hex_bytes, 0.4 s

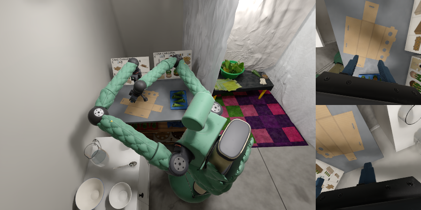R -273 858 741, -47 87 14, -29 0 -96, 0. L -242 861 949, 0 100 0, 30 0 95, 56. Base. Camera 1952, -6 78 62, 100 8 0

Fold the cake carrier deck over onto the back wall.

8028007FE800800800FFF7FD8007FE8008008007CE85D7D17FD
